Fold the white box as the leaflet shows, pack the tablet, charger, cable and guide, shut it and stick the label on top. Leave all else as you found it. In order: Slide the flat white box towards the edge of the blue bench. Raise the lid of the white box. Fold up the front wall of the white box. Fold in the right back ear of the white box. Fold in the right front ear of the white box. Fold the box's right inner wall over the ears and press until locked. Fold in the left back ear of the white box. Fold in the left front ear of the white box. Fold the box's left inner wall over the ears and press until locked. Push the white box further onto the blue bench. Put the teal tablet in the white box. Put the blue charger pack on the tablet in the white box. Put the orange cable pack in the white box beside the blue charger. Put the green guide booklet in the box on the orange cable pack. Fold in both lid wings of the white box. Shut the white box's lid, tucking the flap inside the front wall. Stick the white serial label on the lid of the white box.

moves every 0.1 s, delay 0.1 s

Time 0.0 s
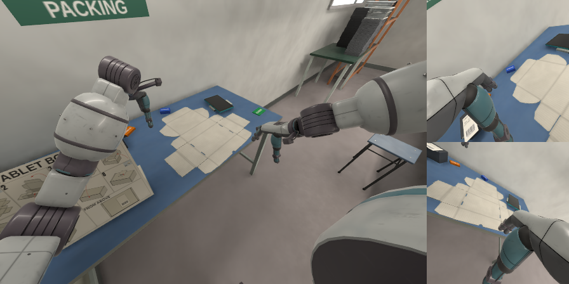C547 R557624355500600500457500590119t521486652i530630654m506630655e653503289 L422603387500600499544500410119t521513652i530370654m506370654e393606273 E474546

hold
R500497500e502500498 L500496500e504500501
R500490501e505499496 L500488500e510497501
R500481501501500500500e508496494 L500478500501500500500e515490500
R500474500e509492493 L500471500501500501500e516483500
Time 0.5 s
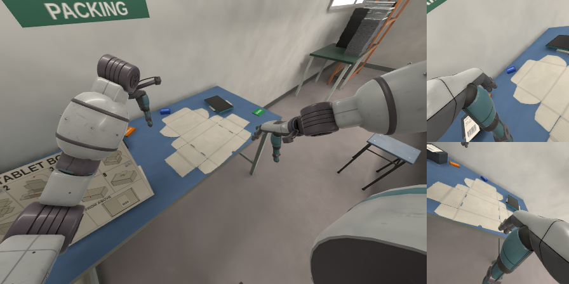C547 R556623356500600501457499590119t521486652i530630654m506630655e653505289 L421602387500600500544500410119t521513652i530370654m506370654e394609274 E474546

R500469500501500501500e508487491 L500467500501500501500e516479501
R500473500e507488493 L500472500e514479499
R499476501e507491495 L500476500e512478497
R499479501500500500500e508495497 L500479500e511478496
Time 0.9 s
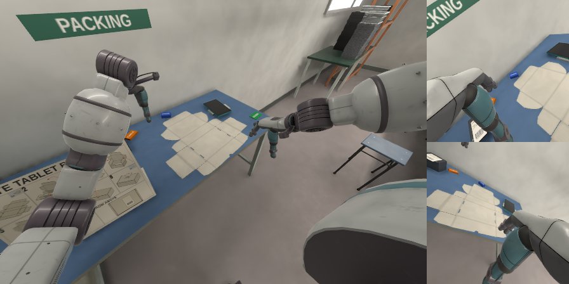C546 R554622361499600502457498590119t521486652i530630654m506630655e654512290 L419600392499600501544501410119t521513652i530370654m506370654e399611279 E474546

R500479501e508495495 L501478501e512477495
R500480499e508498495 L501480500e512477494
R501481499e508500495 L500482499e513478493
R501484499e508504496 L500486499e515480491
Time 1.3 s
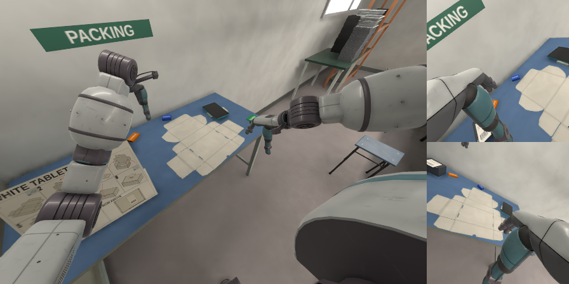C547 R551624368499600502457498590119t521486652i530630654m506630655e655521294 L416601399499600501544501410119t521513652i530370654m506370654e400612284 E474546

R501490499499500499500e508511496 Le517482489
R501499499498500499500e506515499 L500505500499500500500e517491490
R500505499e502510501 L500511500e511501495
Le504506500
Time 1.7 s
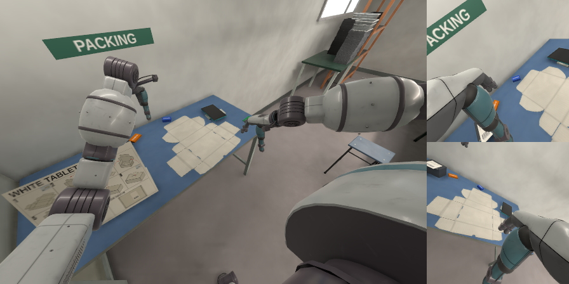C546 R547630376499600500457500591119t521486652i530630654m506630655e654533301 L412609407500600500544500410119t521513652i530370654m506370654e403614288 E474546

L499499501500500500500
hold
R500498499
R501500499
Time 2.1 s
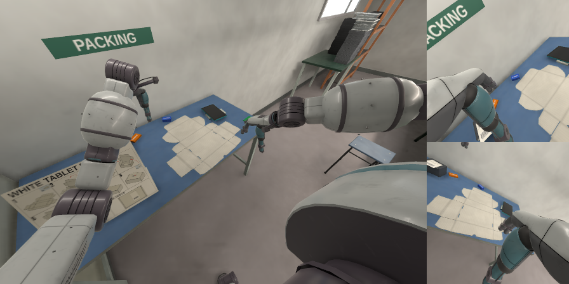C547 R547630375500600500457500591119t521486652i530630654m506630655e655533300 L413609406500600499544499410119t521513652i530370654m506370654e405615287 E474546

B500497500
B499494501
B499492502
R501500501500500500500 B499489502
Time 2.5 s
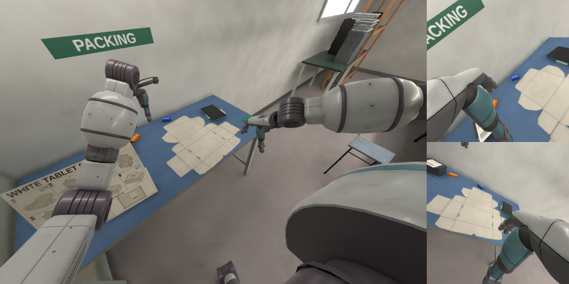C547 R548630375500600500457500591119t521486652i530630654m506630655e654533300 L413610406500600499544499410119t521513652i530370654m506370654e405615287 E474546

R501499500 B499486502
B499484502
B498482503
B498479503
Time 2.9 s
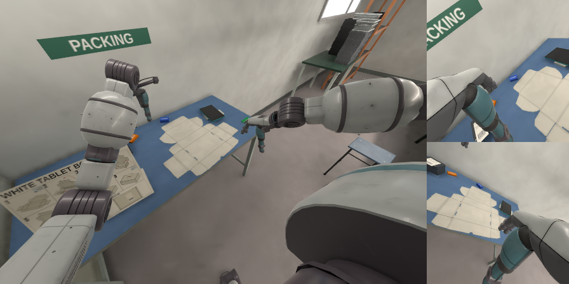C547 R548630375500600500457500591119t521486652i530630654m506630655e654533300 L413609406500600499544499410119t521513652i530370654m506370654e404615287 E474546

B498477504
B498475504
B497472504
B497470504
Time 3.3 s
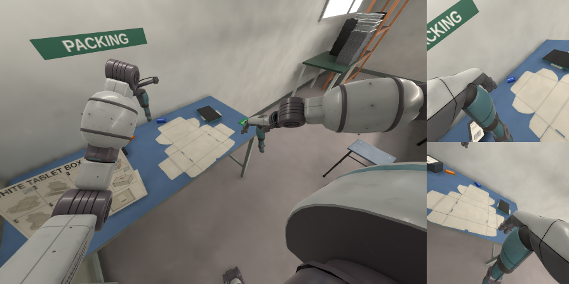C547 R548630375500600500457500591119t521486652i530630654m506630655e653533300 L413609406500600499544499410119t521513652i530370654m506370654e404615287 E474546

B497469505
B497467505
B497466505
B497464506
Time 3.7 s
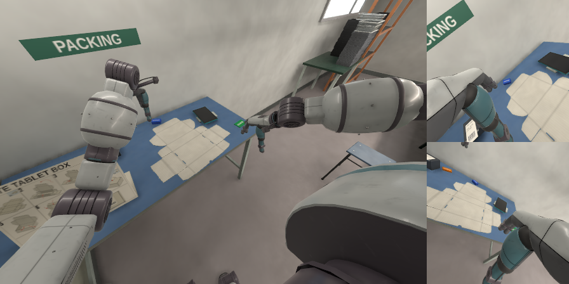C547 R548630375500600500457500591119t521486652i530630654m506630655e653533300 L413609406500600499544500410119t521513652i530370654m506370654e403615287 E474546

B497463506
B497462506
B497461506
B496461506
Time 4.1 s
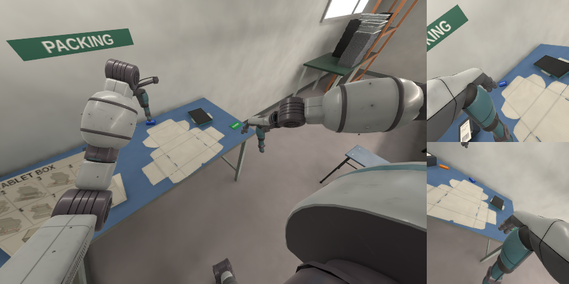C547 R548630375500600500457500591119t521486652i530630654m506630655e653533299 L413609406500600499544500410119t521513652i530370654m506370654e403615286 E474546

B496460506
B496460506
B497460507
B497460507
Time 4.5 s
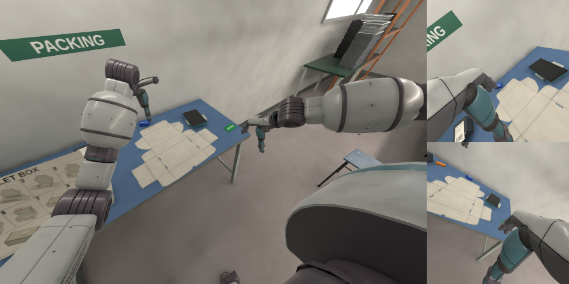C547 R548630375500600500457500591119t521486652i530630654m506630655e652533299 L413609406500600499544500410119t521513652i530370654m506370654e403615287 E474546

B497460506
B496460506
B496461506
B496462506
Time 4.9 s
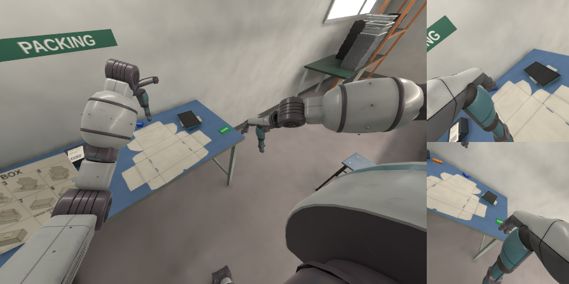C547 R548630374500600500457500591119t521486652i530630654m506630655e653533299 L413609406500600499544499410119t521513652i530370654m506370654e403615286 E474546

B497463506
B497464506
B497465505
B497467505
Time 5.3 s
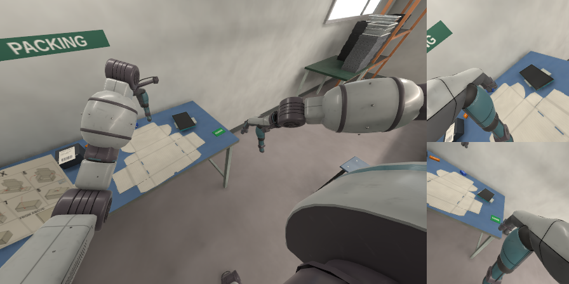C547 R548630375500600500457500591119t521486652i530630654m506630655e653533299 L413609406500600499544500410119t521513652i530370654m506370654e403615287 E474546

B497468505
B497470505
B498472504
B498475504
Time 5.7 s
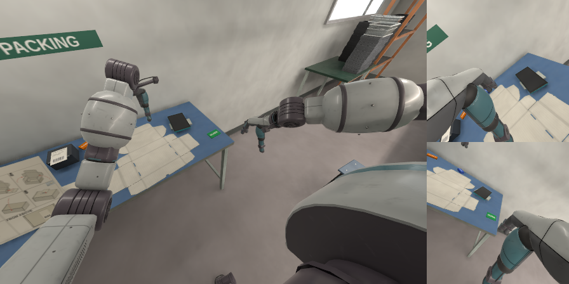C547 R547630375500600500457500591119t521486652i530630654m506630655e653533300 L413609406500600499544500410119t521513652i530370654m506370654e403615287 E474546

B498477503
B498479503
B498481503
B498483503
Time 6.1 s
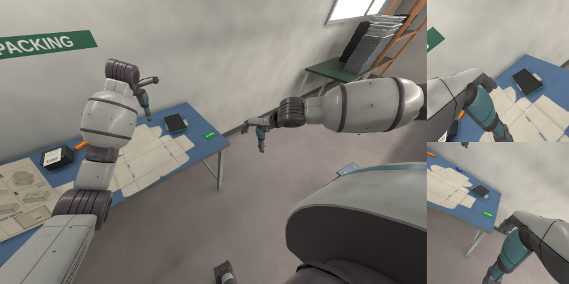C547 R548630375500600500457500591119t521486652i530630654m506630655e653533300 L413609406500600499544499410119t521513652i530370654m506370654e404615287 E474546

B499486502
B499488502
B499491501
B499494501
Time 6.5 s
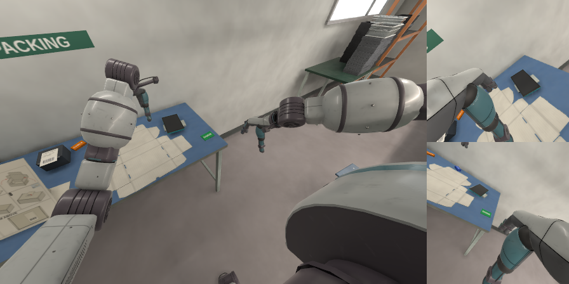C547 R547630375500600500457500591119t521486652i530630654m506630655e654533300 L413609406500600499544500410119t521513652i530370654m506370654e404615287 E474546

hold
hold
hold
hold
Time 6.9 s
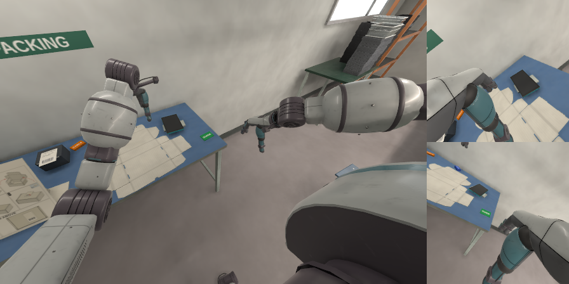C547 R547630375500600500457500591119t521486652i530630654m506630655e654533300 L413609406500600499544500410119t521513652i530370654m506370654e405615287 E474546

hold
hold
hold
hold
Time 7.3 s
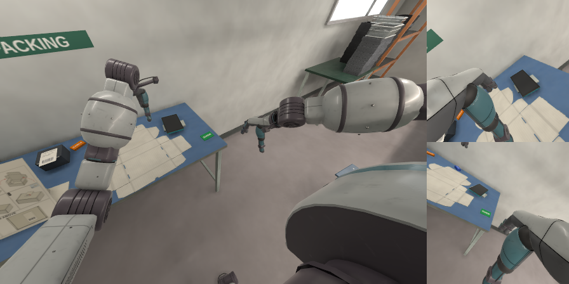C547 R547630375500600500457500591119t521486652i530630654m506630655e654533300 L413609406500600499544500410119t521513652i530370654m506370654e405615287 E474546

hold
hold
R500500501
R499500503
R498501505501500500500
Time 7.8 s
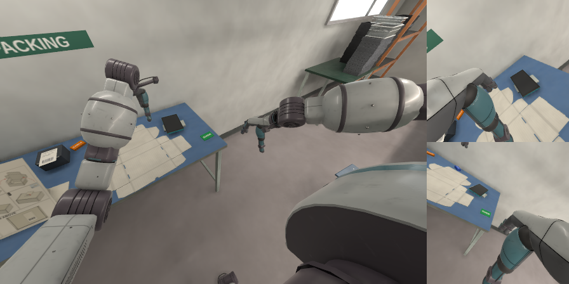C547 R548630375500600500457500591119t521486652i530630654m506630655e654533300 L413609406500600499544500410119t521513652i530370654m506370654e405615287 E474546

R497502508502499501500
R496501510
R495501511502499501500
R494502513
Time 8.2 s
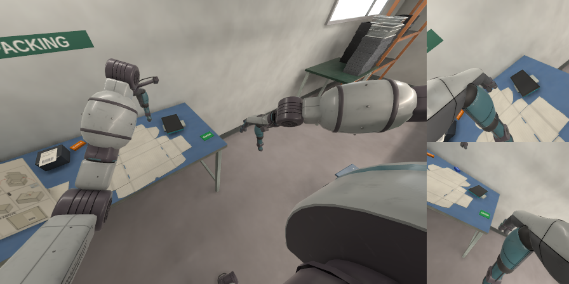C547 R546630378499600502457498590119t521486652i530630654m506630655e654537301 L413609406500600499544500410119t521513652i530370654m506370654e405615287 E474546

R494502516503499501500
R493502518503499501500
R492503519504499501500
R491504521504499501500
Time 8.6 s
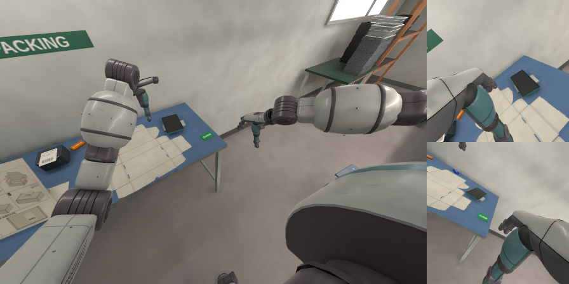C547 R544631385498600505455494589119t521486652i530630654m506630655e653545304 L413609406500600499544500410119t521513652i530370654m506370654e405615287 E474546

R490503523504499501500
R489503524504500501500
R488504524504500501500
R486505524504499501500
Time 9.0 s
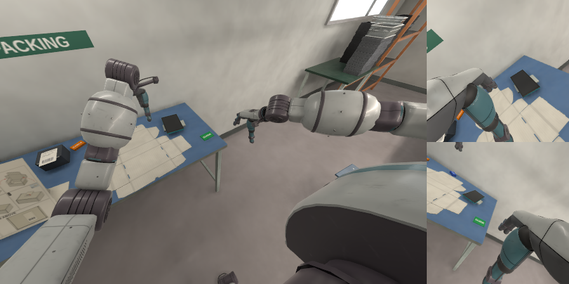C547 R539633395496599511455489588119t521486652i530630654m506630655e651559307 L413609406500600499544500410119t521513652i530370654m506370654e405615287 E474546

R485506526504499501500
R485506526504500501500
R484507526504500502500
R483507526504499501500
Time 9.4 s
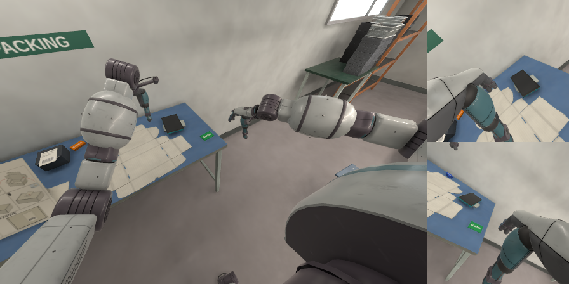C547 R533635406495599515454484587119t521486652i530630654m506630655e645574312 L413609406500600499544500410119t521513652i530370654m506370654e405615287 E474546

R481508525503499501500e478537511
R480508525503500501500e475539510
R479510524503500501500e473538510
R477509524e471536510
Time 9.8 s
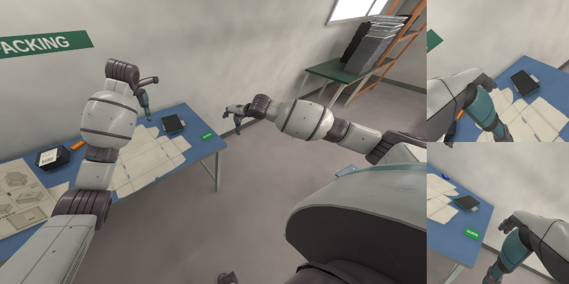C547 R525639417493598519453480586119t521486652i530630654m506630655e636590317 L413609406500600499544499410119t521513652i530370654m506370654e405615287 E474546

R476512522502500500500e468537510
R474511521502499500500e466535509
R473512519e464534508
R472512517501499500500e463532507
